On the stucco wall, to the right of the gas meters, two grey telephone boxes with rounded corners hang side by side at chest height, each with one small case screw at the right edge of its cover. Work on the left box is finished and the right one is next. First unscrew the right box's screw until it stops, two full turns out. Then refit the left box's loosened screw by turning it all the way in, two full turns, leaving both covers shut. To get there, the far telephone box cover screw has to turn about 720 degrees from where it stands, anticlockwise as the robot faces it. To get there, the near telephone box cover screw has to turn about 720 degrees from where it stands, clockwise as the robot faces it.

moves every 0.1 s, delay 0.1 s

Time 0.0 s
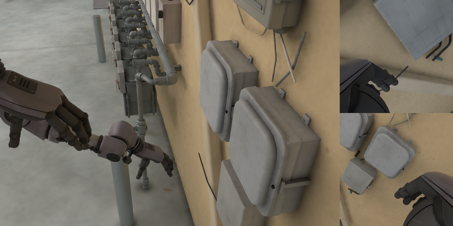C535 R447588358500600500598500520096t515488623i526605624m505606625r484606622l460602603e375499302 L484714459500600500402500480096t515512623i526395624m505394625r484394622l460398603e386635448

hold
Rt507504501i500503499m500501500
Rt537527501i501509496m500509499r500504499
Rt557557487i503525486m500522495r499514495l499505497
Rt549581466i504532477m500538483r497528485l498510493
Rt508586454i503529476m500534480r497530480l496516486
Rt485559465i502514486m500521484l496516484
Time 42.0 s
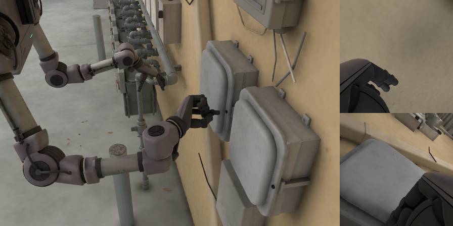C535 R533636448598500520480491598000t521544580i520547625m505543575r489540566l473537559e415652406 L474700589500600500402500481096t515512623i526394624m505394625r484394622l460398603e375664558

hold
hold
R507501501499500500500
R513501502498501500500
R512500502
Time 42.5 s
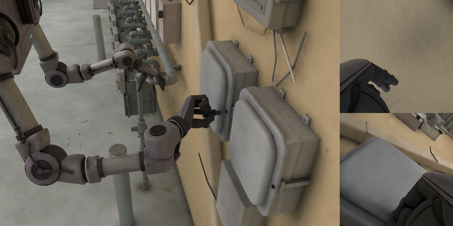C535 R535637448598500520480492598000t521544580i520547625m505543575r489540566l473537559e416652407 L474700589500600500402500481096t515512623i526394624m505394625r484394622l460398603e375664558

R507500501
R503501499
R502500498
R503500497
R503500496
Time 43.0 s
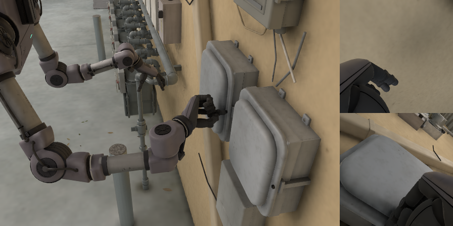C535 R538637448598500519481493598000t521544580i520547625m505543575r489540566l473537559e419651409 L474700589500600500402500481096t515512623i526394624m505394625r484394622l460398603e375664558

R502500497
R502500497
R504500499
R505500501i500497499
R506499503
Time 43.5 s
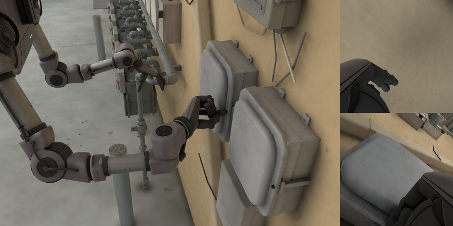C535 R538637447598500520480493598000t521544580i521549625m505543575r489540566l473537559e420651408 L474700589500600500402500481096t515512623i526394624m505394625r484394622l460398603e375664558

R508499503501500501500i500497499
R508499501510500502500
R507500499521501504500i500501500
R507500498534501506500
R507501498544501508500
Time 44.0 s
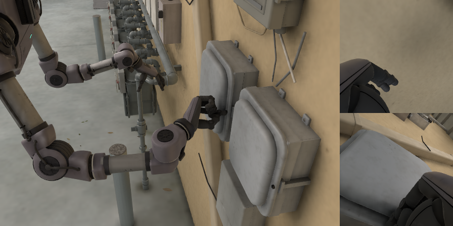C535 R539637448598501520481472594000t521544580i520544623m505543575r489540566l473537559e420652412 L473700589500600500402500481096t515512623i526394624m505394625r484394622l460398603e375664558

R507502498549501509500i500501500
R507502499550501509500
R507502499550501510500
R507503499551502510500
R507503500550502510500
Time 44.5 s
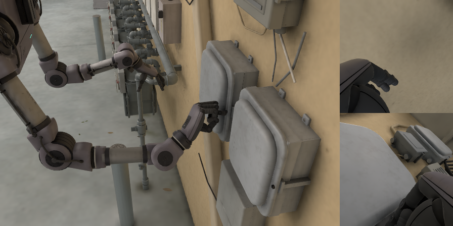C535 R539637448598500521492408537000t521543580i520544623m505543575r489540566l473537559e416658428 L473700589500600500402500481096t515512623i526394624m505394625r484394622l460398603e375664558

R506503500549501510500i500502501
R506503500546501509500
R507504501543501509500i500504502
R507504502539500509500i500505502
R506503503537500508500
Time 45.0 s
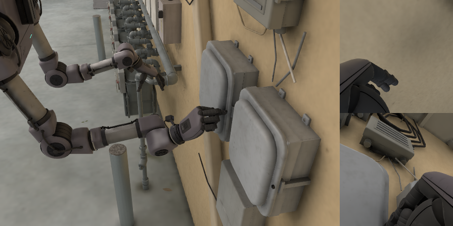C535 R539638448598499520508410457000t521544580i520545624m505543575r489540566l473537559e411661443 L473700589500600500402500481096t515512623i526394624m505394625r484394622l460398603e375664558

R506502503535500507500i501506502
R506501503536500508500i501507502
R506501504538500509500
R506501505538499508500i501508503
R506501505533499507500i501510504
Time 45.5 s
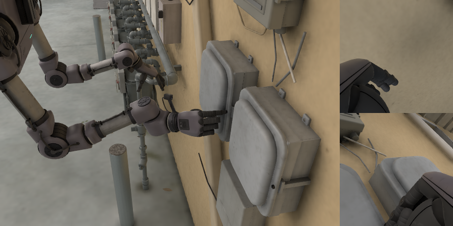C535 R538639448598499519517458411000t521544580i520545623m505543575r489540566l473537559e408662444 L474700589500600500402500481096t515512623i526394624m505394625r484394622l460398603e375664558

R506500503525499506500
R504500501511499503500i501507502
R500500500498500500500
R496500499494500499500
R492499498493500499500i501508503
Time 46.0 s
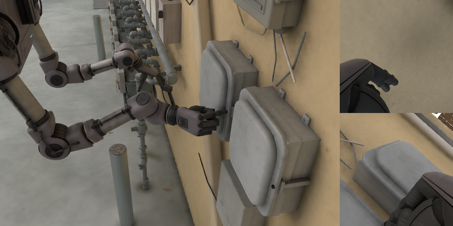C535 R538639449598500520520481404000t521544580i520547624m505543575r489540566l473537559e409662443 L474700589500600500402500481096t515512623i526394624m505394625r484394622l460398603e375664558

R490499496486500497500
R492500496477500495500i500499500
R494500497469500494500i500495498
R496499498466500494500
R497499498466500493500i500498499
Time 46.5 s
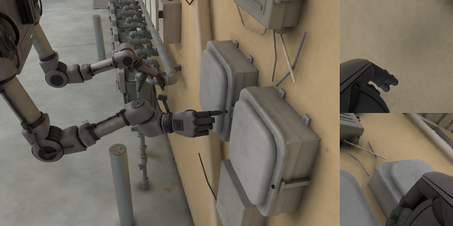C535 R534639447598500520517445418000t521544580i521548625m505543575r489540566l473537559e404663441 L474700589500600500402500481096t515512623i526394624m505394625r484394622l460398603e375664558

R499500498466500493500
R500499499467501494500
R500497499466501493500
R500497499462500492500
R500497500457500491500
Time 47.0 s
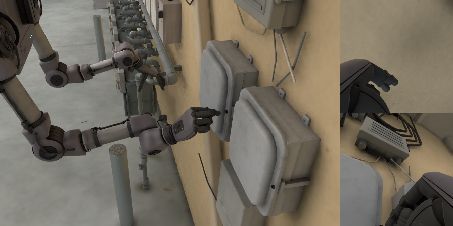C535 R533639446598501520507406467000t521544580i520548624m505543575r489540566l473537559e404663442 L474700589500600500402500481096t515512623i526394624m505394625r484394622l460398603e375664558

R500497501453500490500
R500497501450500490500
R500497500448499490500
R499497500448499490500
R499498501448499490500
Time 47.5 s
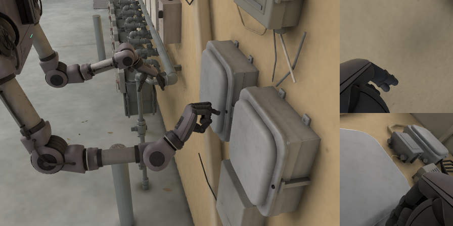C535 R534637447598501520490415552000t521544580i520548624m505543575r489540566l473537559e410660426 L474700589500600500402500481096t515512623i526394624m505394625r484394622l460398603e375664558

R499497502447499490500
R500497502447499490500
R500497501447499489500
R499498501455499491500
R499498501466499493500
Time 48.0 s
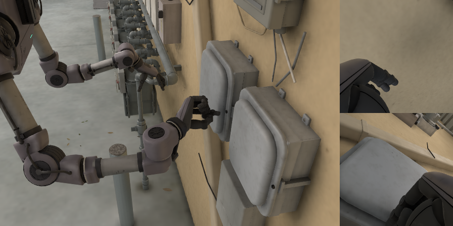C535 R533637448598500519481495598000t521544580i520548624m505543575r489540566l473537559e415653407 L474700589500600500402500481096t515512623i526394624m505394625r484394622l460398603e375664558

R499499501479499496500
hold
hold
hold
R508498502494500499500
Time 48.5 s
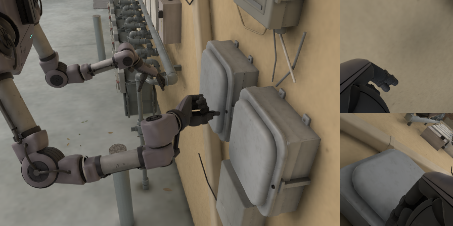C535 R533637448598500519481521596000t521544580i520548624m505543575r489540566l473537559e417649402 L474700589500600500402500481096t515512623i526394624m505394625r484394622l460398603e375664558

R514498503490500498500
R513497503492499498500
R506499502
R503500500i500503501
R502500499
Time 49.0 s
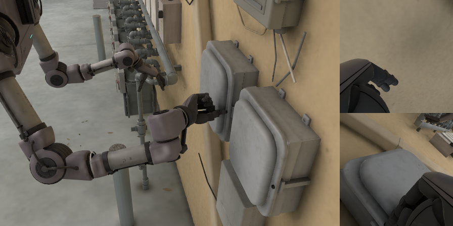C535 R538636449598500520481531593000t521544580i520547624m505543575r489540566l473537559e422647404 L474700589500600500402500481096t515512623i526394624m505394625r484394622l460398603e375664558

R502499498
R502499497
R502499497i500498500
R503499498
R505499500
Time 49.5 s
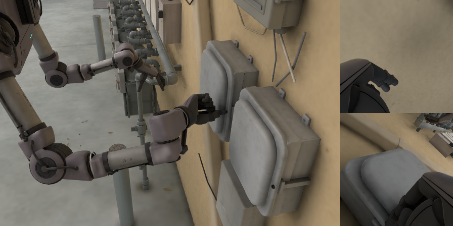C535 R538636448598500521480531593000t521544580i521549625m505543575r489540566l473537559e422647403 L474700589500600500402500481096t515512623i526394624m505394625r484394622l460398603e375664558

R506500501i500496498
R507500502
R508500503502501500500
R508499501510501501500
R508499499521501503500
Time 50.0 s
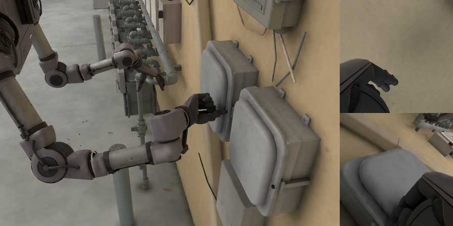C535 R538636449598501521480528594000t521544580i520544623m505543575r489540566l473537559e423647405 L473700589500600500402500481096t515512623i526394624m505394625r484394622l460398603e375664558

R508499498534501506500
R508500498545501508500
R508500498550502509500
R508501498550502510500i500499500
R508502498551502510500
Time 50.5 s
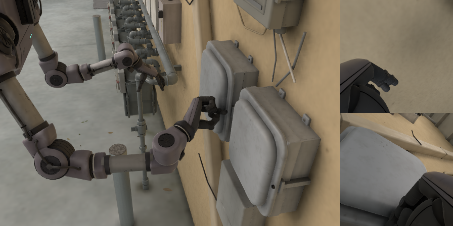C535 R538636449598500522480458589000t521544580i520544623m505543575r489540566l473537559e420653414 L473700589500600500402500481096t515512623i526394624m505394625r484394622l460398603e375664558

R508503498550502510500i500498499
R508504499550502510500
R507505499550502510500
R507505500549502510500
R507505501550501511500
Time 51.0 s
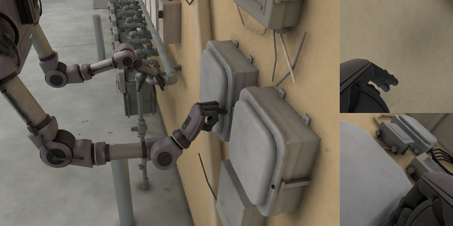C535 R539637448598499521494402521000t521544580i520543622m505543575r489540566l473537559e415659431 L474700589500600500402500481096t515512623i526394624m505394625r484394622l460398603e375664558

R507505501546501510500i500498499
R506505502542501509500i500498499
R506505503540501509500i500498499
R506505504538500508500i500498499
R506505505535499508500i500497499
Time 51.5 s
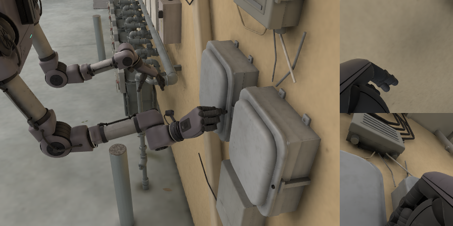C535 R539638447598499519510417445000t521544580i520542622m505543575r489540566l473537559e410661445 L474700589500600500402500481096t515512623i526394624m505394625r484394622l460398603e375664558

R505504505536499508500
R505503506538499509500
R506502507540499509500
R506501507545499509500
R506500507546499509500
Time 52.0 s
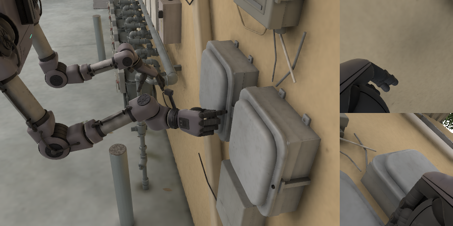C535 R539639448598500519518473405000t521544580i520542622m505543575r489540566l473537559e409662443 L474700589500600500402500481096t515512623i526394624m505394625r484394622l460398603e375664558

R506499507539499507500
R505499507527499505500i500498499
R502498505511499502500
R499498504499499500500
R495499502494499499500
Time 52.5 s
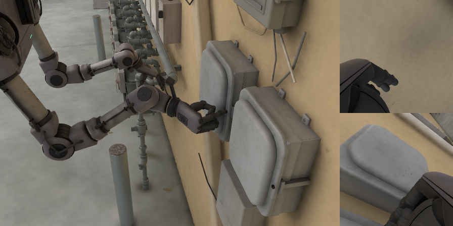C535 R538639449598500519518521404000t521544580i520544623m505543575r489540566l473537559e413660440 L474700589500600500402500481096t515512623i526394624m505394625r484394622l460398603e375664558

R492499500492499498500
R491500498486499497500
R492501497476500495500i500502501
R493500497463500493500
R495500497454500491500i500504502
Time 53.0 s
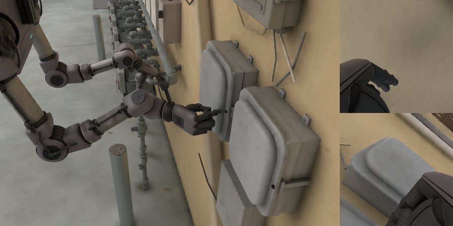C535 R535638448598500520520491402000t521544580i520543623m505543575r489540566l473537559e408662441 L474700589500600500402500481096t515512623i526394624m505394625r484394622l460398603e375664558

R497500498455500491500
R499500499460500492500i500502501
R500500499464500493500
R500499498466500493500
R500498498467501493500
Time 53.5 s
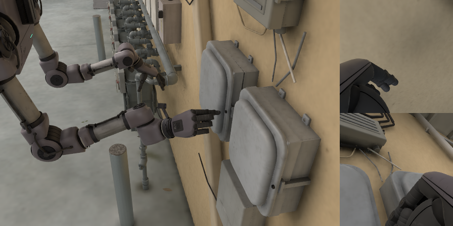C535 R534639447598500520513424436000t521544580i520547624m505543575r489540566l473537559e403664442 L474700589500600500402500481096t515512623i526394624m505394625r484394622l460398603e375664558

R500498499466501493500
R500497500461501492500
R500496500456500491500
R500497501451500490500
R500497501449499490500
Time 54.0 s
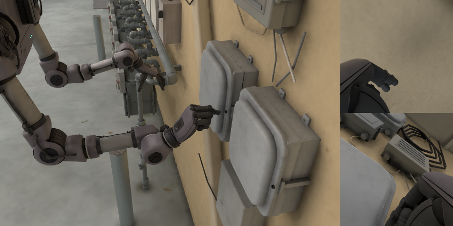C535 R534637447598500519500400502000t521544580i520547625m505543575r489540566l473537559e407662437 L474700589500600500402500481096t515512623i526394624m505394625r484394622l460398603e375664558

R500497501448499490500
R500497500447499490500
R500497500446499489500
R499498501448499490500
R499498501456499491500
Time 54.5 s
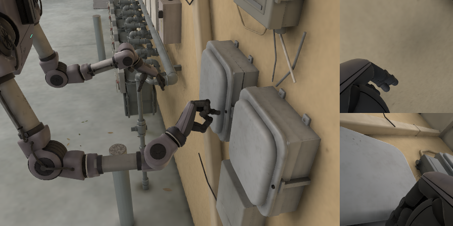C535 R534637447598500520484445582000t521544580i520547625m505543575r489540566l473537559e412657417 L474700589500600500402500481096t515512623i526394624m505394625r484394622l460398603e375664558

R499498500466499493500
R500498500480499496500
hold
hold
hold
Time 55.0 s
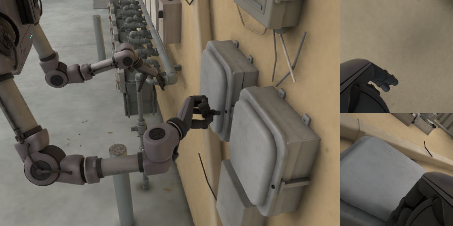C535 R534636448598500520480484597000t521544580i520547625m505543575r489540566l473537559e415652407 L474700589500600500402500481096t515512623i526394624m505394625r484394622l460398603e375664558

hold
hold
R506500502495500498500
R512500503491501498500
R512499503493501498500
R507500501
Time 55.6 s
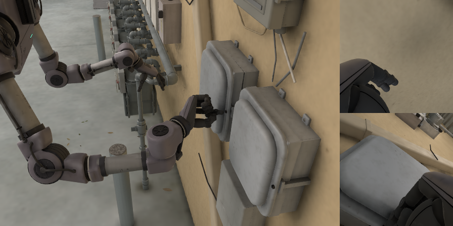C535 R537636448598500519481492598000t521544580i520547625m505543575r489540566l473537559e418652408 L474700589500600500402500481096t515512623i526394624m505394625r484394622l460398603e375664558

R503501500
R502500499
R503500497
R503500496
R503499496
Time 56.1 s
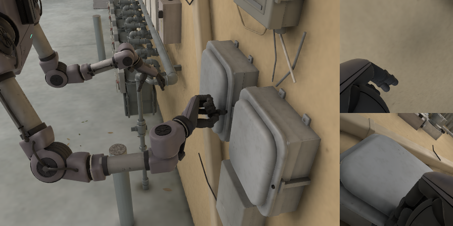C535 R538636448598499520480493598000t521544580i520547625m505543575r489540566l473537559e419651409 L474700589500600500402500481096t515512623i526394624m505394625r484394622l460398603e375664558

hold
R504499499
R505499501i500497499
R506499503
R508499503501500500500
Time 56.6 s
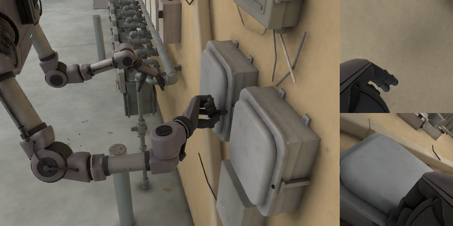C535 R538636448598500520480493598000t521544580i520547625m505543575r489540566l473537559e420651409 L474700589500600500402500481096t515512623i526394624m505394625r484394622l460398603e375664558

R508499501510500502500
R507500499521501504500
R507500499534501506500i500502501
R507501499544501508500
R507501499550501509500i500503501
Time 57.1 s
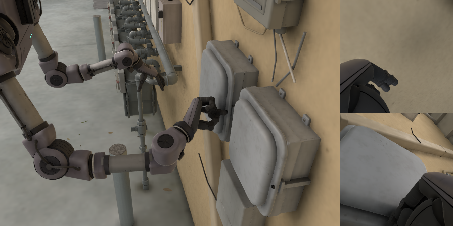C535 R538637448598500521481457588000t521544580i520544624m505543575r489540566l473537559e419653414 L473700589500600500402500481096t515512623i526394624m505394625r484394622l460398603e375664558

R507502499551501510500
R507502499550501510500
R507503500550501510500
R507503501551501510500
R507503501550501510500
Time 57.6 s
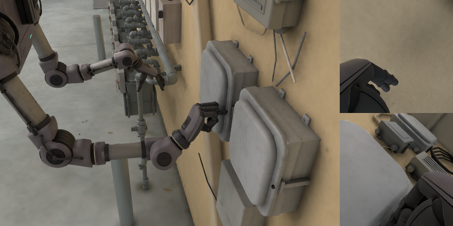C535 R539637448598499520495402520000t521544580i520544623m505543575r489540566l473537559e415659432 L473700589500600500402500481096t515512623i526394624m505394625r484394622l460398603e375664558

R507503502546501510500i500504502
R507503502542501509500
R507503502539501508500i500506502
R506503503536500508500i500505502
R507502503536500508500
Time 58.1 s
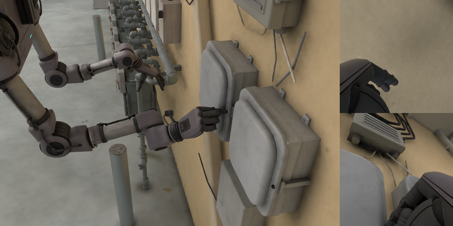C535 R538638448598499519510417445000t521544580i520544623m505543575r489540566l473537559e409661445 L473700589500600500402500481096t515512623i526394624m505394625r484394622l460398603e375664558

R507502504537500508500
R506502505539499508500i501508503
R506501505539499508500i501509503
R506500504535499507500i501509503
R506500504526499506500i501509503
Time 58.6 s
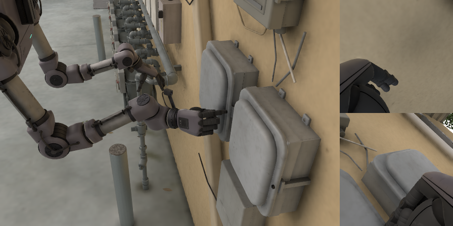C535 R538639449598500519518472406000t521544580i520545624m505543575r489540566l473537559e409662444 L473700589500600500402500481096t515512623i526394624m505394625r484394622l460398603e375664558

R503500502510499503500
R500500500498499500500i501509503
R496499499494500499500
R493499497493500499500
R491499496485500497500
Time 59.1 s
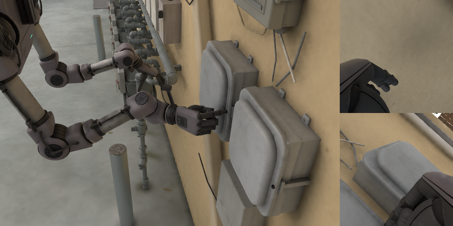C535 R537639449598500520520481404000t521544580i521551626m505543575r489540566l473537559e409662442 L474700589500600500402500481096t515512623i526394624m505394625r484394622l460398603e375664558

R492500496477500495500i500496499
R494500498470500494500i499494498
R496500498465500493500i500494498
R497500498464500493500
R498499499466501493500
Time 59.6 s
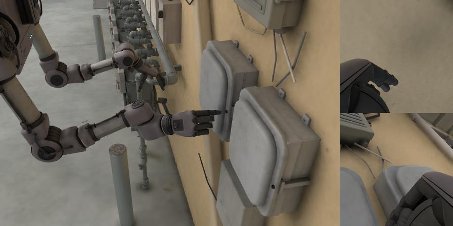C535 R534639447598500520516435425000t521544580i520548625m505543575r489540566l473537559e403663442 L474700589500600500402500481096t515512623i526394624m505394625r484394622l460398603e375664558

R500498499467501494500
R500498499466501494500
R500497498463500492500
R500497500458500491500
R500497501454500491500
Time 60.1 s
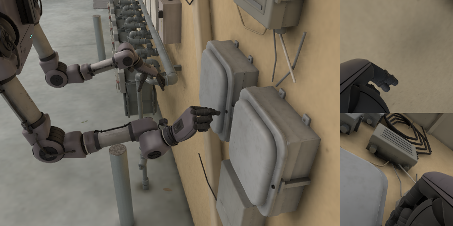C535 R533638446598501519505402480000t521544580i520547625m505543575r489540566l473537559e405663440 L474700589500600500402500481096t515512623i526394624m505394625r484394622l460398603e375664558

R500497501450500490500
R500497501448499490500
R500497501446499490500
R499497501446499490500
R499498501447499489500
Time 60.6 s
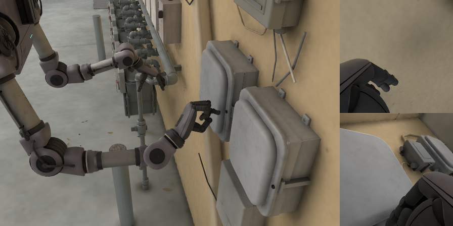C535 R533637447598501519488426566000t521544580i520547625m505543575r489540566l473537559e411659423 L474700589500600500402500481096t515512623i526394624m505394625r484394622l460398603e375664558

R499498501448499489500
R499498502448499490500
R500498501455499492500
R500498500466499494500
R499498501480499496500
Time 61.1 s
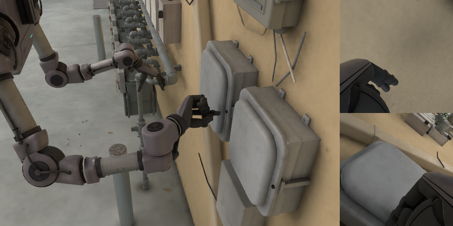C535 R533637448598500519481506598000t521544580i520547625m505543575r489540566l473537559e415651405 L474700589500600500402500481096t515512623i526394624m505394625r484394622l460398603e375664558

hold
R500499500498499500500
hold
R500500500500500500500
R505500502498500500500
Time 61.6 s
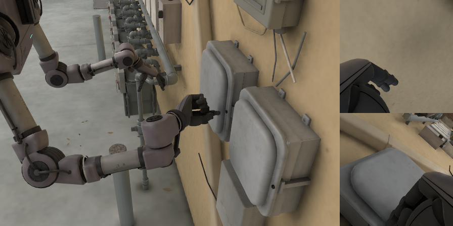C535 R533636448598500520481519596000t521544580i520547625m505543575r489540566l473537559e417649402 L474700589500600500402500481096t515512623i526394624m505394625r484394622l460398603e375664558

R512499503496500499500
R514498503496499499500
R509500501
R504500500
R503500498i500498499
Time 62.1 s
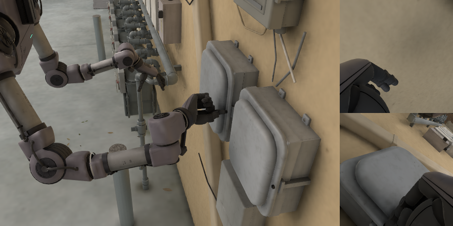C535 R537636449598500521480524595000t521544580i520547624m505543575r489540566l473537559e421648405 L474700589500600500402500481096t515512623i526394624m505394625r484394622l460398603e375664558

R502499498
R502499497i500499500
R502499496i500500501
R502498496i500498500
R503499498i500499500
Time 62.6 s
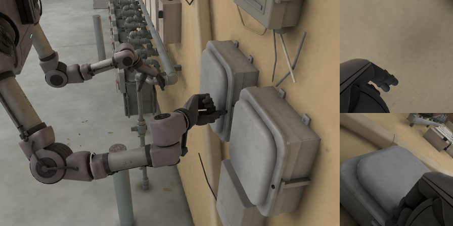C535 R538636448598500521480523595000t521544580i521548625m505543575r489540566l473537559e422648404 L474700589500600500402500481096t515512623i526394624m505394625r484394622l460398603e375664558

R505499501i500498499
R506500503i500497499
R507500503
R507500501507501501500
R507499500518501503500i500502501
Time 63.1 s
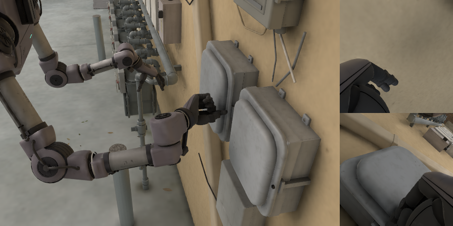C535 R538636449598500521480523595000t521544580i520545624m505543575r489540566l473537559e422648405 L473700589500600500402500481096t515512623i526394624m505394625r484394622l460398603e375664558

R507499499531501506500
R507500498542501508500
R507501498549501509500
R507501498550501509500i500504501
R507502498551502509500
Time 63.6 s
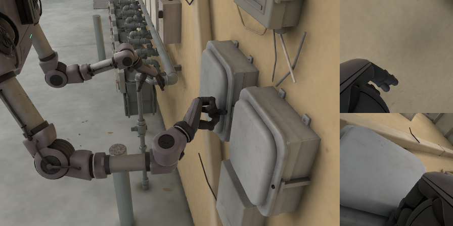C535 R539636448598500521481456588000t521544580i520544623m505543575r489540566l473537559e420653414 L473700589500600500402500481096t515512623i526394624m505394625r484394622l460398603e375664558

R507502499552502510500
R507503500551501510500i501507502
R507503500551501510500
R507503501550501510500i501508503
R507503502551501510500i500506502
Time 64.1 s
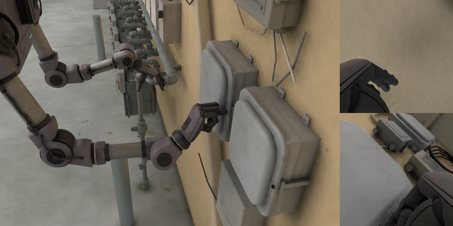C535 R539638448598499521496402517000t521543580i520544623m505543575r489540566l473537559e415659432 L473700589500600500402500481096t515512623i526394624m505394625r484394622l460398603e375664558

R507503502547501510500
R507502502541501509500i501507502
R507502502538500508500i500505502
R507502503536500507500i500506502
R507502504534500507500
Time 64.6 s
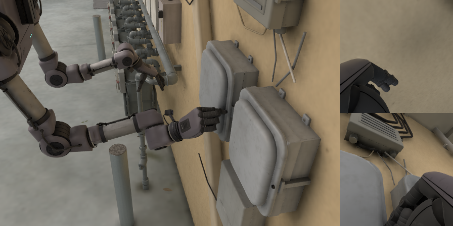C535 R539638448598499520510418443000t521544580i520545623m505543575r489540566l473537559e409661445 L473700589500600500402500481096t515512623i526394624m505394625r484394622l460398603e375664558

R506501504535500508500i501509503
R506500504539499508500i501508503
R506500504543499509500
R507499504547499510500i501509503
R507499505548499510500i501510503
